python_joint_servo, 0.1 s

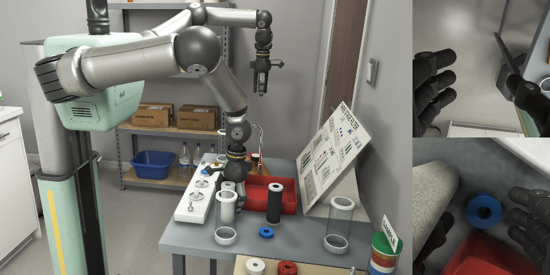R joints 106 9 -129 101 -54 12 53, 474 -56 878, -5 -4 -100, -59 81 0, 56, tips 0 -38 145, 23 35 147, 0 36 146, -23 36 147. L joints 139 55 -147 75 -83 29 -165, 523 548 1103, 1 -1 -100, 11 -99 1, 52, tips 0 36 145, 23 -33 147, 0 -34 146, -23 -34 146. Torso joints 764. Base. Camera 572 -973 1429, -18 92 -34, 98 19 0
right.servo_j([1.849, 0.155, -2.249, 1.759, -0.941, 0.207, 0.929])
right.gripper.move(0.056)
right.move_thumb(0.000, -0.038, 0.145)
right.move_index(0.023, 0.035, 0.147)
right.move_middle(0.000, 0.036, 0.146)
right.move_ring(-0.023, 0.036, 0.147)
left.servo_j([2.423, 0.964, -2.569, 1.315, -1.443, 0.500, -2.880])
left.gripper.move(0.052)
left.move_thumb(0.000, 0.036, 0.145)
left.move_index(0.023, -0.033, 0.147)
left.move_middle(0.000, -0.034, 0.146)
left.move_ring(-0.023, -0.034, 0.146)
torso.move(0.764)
base.move(0.000, 0.000, 0.000)

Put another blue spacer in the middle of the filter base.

right.servo_j([1.803, 0.172, -2.215, 1.742, -0.979, 0.175, 0.904])
right.move_index(0.023, 0.036, 0.147)
right.move_middle(0.000, 0.035, 0.146)
left.servo_j([2.425, 0.961, -2.569, 1.312, -1.446, 0.503, -2.883])
left.move_index(0.023, -0.034, 0.147)
left.move_ring(-0.023, -0.033, 0.147)
torso.move(0.762)
